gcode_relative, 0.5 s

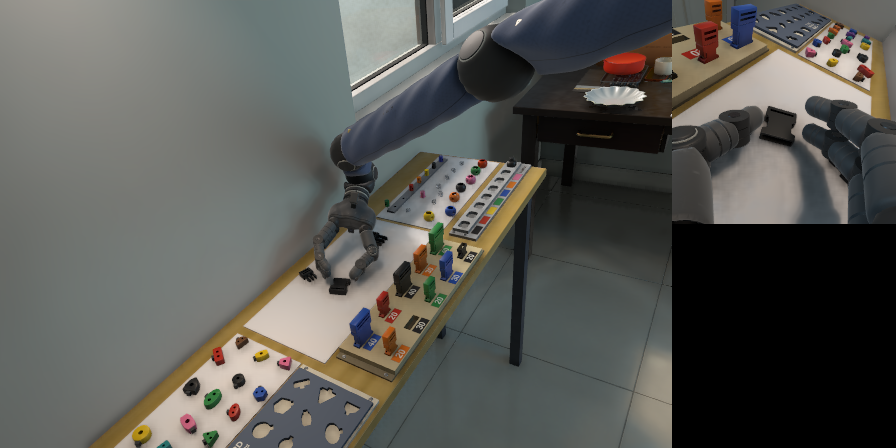R 854 -284 39, -26 88 -40, 90 37 22, 39, tips 0 -32 177, 15 30 178, -15 30 179. Base. Camera 304 387 691, 53 -66 -53, -83 -54 -16

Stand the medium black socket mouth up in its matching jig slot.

G91 G1 X-2.0 Y0.4 Z-14.9 A0.2 B-0.1 C0.1 S39.2
